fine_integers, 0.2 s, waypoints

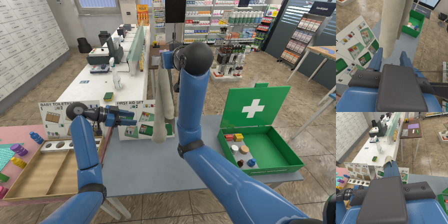R 629 -44 1444, 91 25 -34, 26 -96 -1, 2. L 585 130 1176, 27 -82 -50, -95 -31 0, 50. Base. Camera 113 -6 1647, 73 -6 -68, -8 -100 0
62941,-4385,144393,-24307,-3233,-17006,180,58487,13036,117635,18698,-13535,10720,5042,0,0,0

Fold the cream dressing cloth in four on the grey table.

62988,-4376,144456,-24309,-3211,-17018,0,57411,12118,116635,18697,-13535,10720,4542,-30,38,1
